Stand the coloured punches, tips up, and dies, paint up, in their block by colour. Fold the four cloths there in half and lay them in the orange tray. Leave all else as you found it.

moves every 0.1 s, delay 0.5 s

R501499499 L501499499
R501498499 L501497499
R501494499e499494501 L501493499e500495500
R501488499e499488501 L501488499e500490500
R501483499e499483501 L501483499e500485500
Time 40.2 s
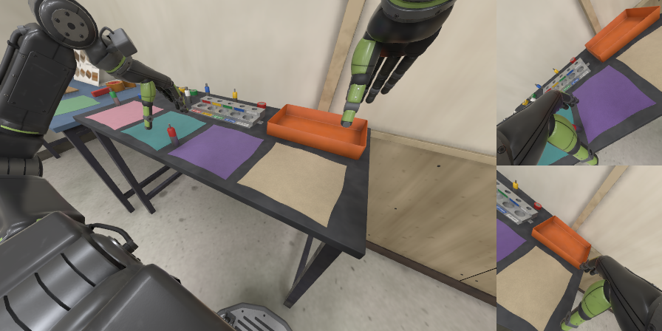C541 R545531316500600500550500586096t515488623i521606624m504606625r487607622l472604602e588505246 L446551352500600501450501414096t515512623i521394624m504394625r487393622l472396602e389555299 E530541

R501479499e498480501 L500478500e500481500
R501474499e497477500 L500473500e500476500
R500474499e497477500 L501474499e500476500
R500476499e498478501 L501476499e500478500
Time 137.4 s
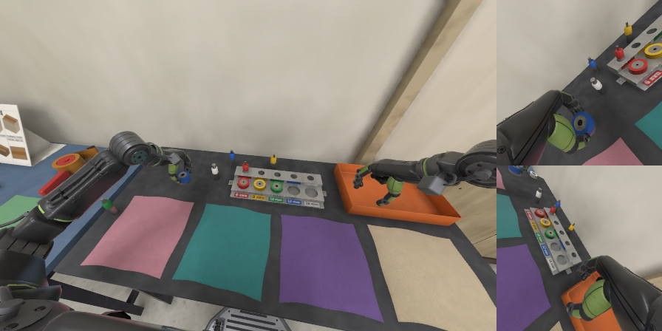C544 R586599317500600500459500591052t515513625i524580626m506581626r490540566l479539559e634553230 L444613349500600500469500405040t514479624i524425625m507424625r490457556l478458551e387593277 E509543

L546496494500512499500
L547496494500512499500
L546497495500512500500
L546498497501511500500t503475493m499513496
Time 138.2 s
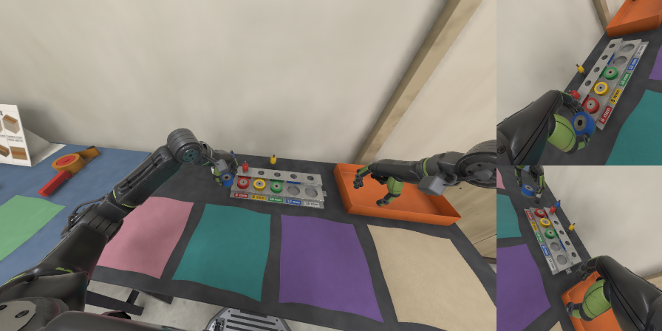C544 R586599317500600500459500591052t515513625i524580626m506581626r490540566l479539559e633553230 L485612345500600500437500423040t514479624i524425625m507424625r490457556l478458551e412600296 E509543

L545501503501509500500
L545501503501509500500
L545501502501509499500
L546500502501509499500
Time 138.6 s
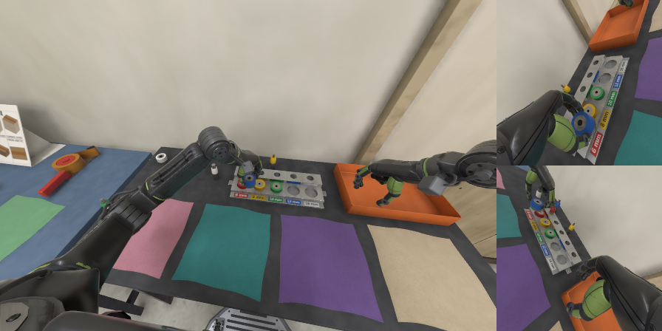C544 R586599317500600500459500591052t515513625i524580626m506581626r490540566l479539559e633553230 L504613346500600499426499433039t515479624i523425625m506425625r490457556l478458551e428600302 E509543

L541504503500509499500
L534511502500507499500
L522517501501504499500
L509518500501502499500
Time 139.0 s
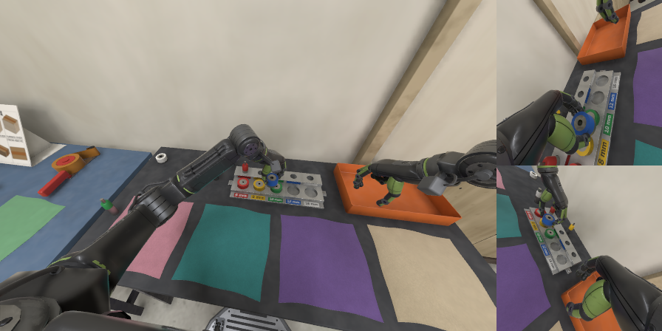C544 R586599317500600500459500591052t515513625i524580626m506581626r490540566l479539559e633553229 L525615348499600500417499444039t515479624i523425625m506425625r490457556l478458551e444597306 E509543

L500514499
hold
hold
hold
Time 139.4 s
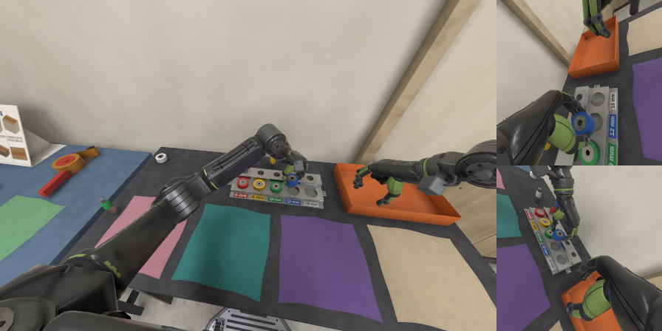C544 R586599317500600500459500591052t515513625i524580626m506581626r490540566l479539559e633553229 L541619349500600500411499454039t515479624i523425625m506425625r490457556l478458551e457595306 E509543

L499498499
hold
L498498499
L497498500
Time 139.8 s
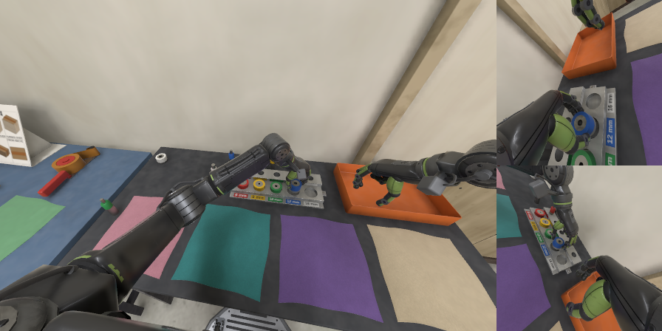C544 R586599317500600500459500591052t515513625i524580626m506581626r490540566l479539559e633553230 L543624349500600500411500455039t515479624i523425625m506425625r490457556l478458551e457597305 E509543

hold
L498498499
hold
hold
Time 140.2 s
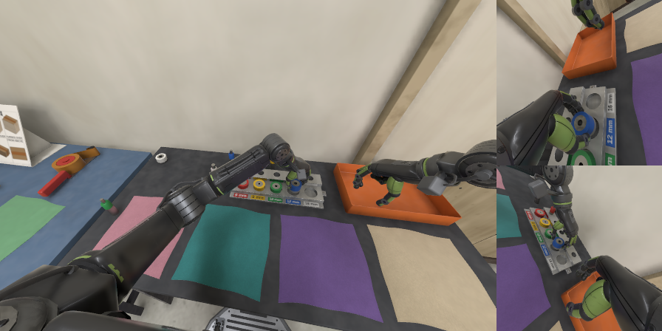C544 R586599317500600500459500591052t515513625i524580626m506581626r490540566l479539559e633553230 L543625349500600500411500455039t515479624i523425625m506425625r490457556l478458551e457597305 E509543

L499500499
L500502499
L500504499
L499504499500500500500
L499505499
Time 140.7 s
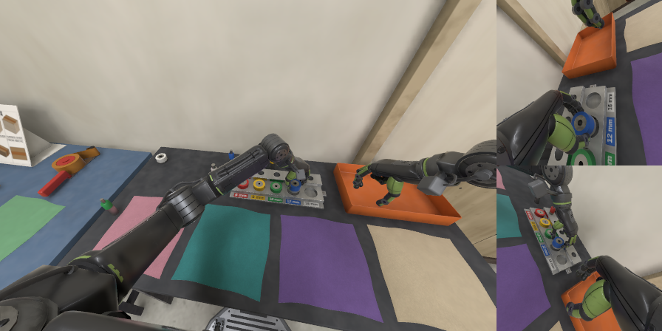C544 R586599317500600500459500591052t515513625i524580626m506581626r490540566l479539559e633553230 L542625349500600500411500455039t515479624i523425625m506425625r490457556l478458551e456598305 E509543

L499505499
L499505499
L499505499t501475493
hold
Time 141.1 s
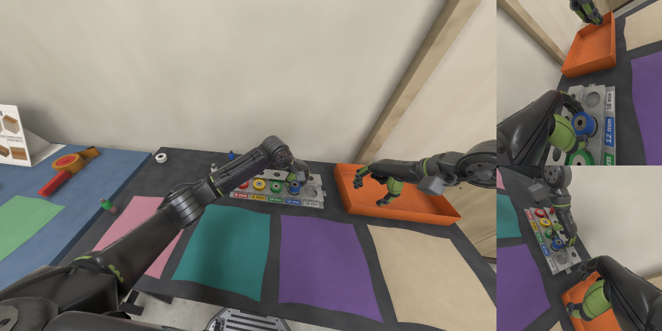C544 R586599317500600500459500591052t515513625i524580626m506581626r490540566l479539559e633553230 L542627349500600500411500455039t515479624i523425625m506425625r490457556l478458551e457599305 E509543

hold
L499497499
hold
L499499499t502481496i500509499m500510498
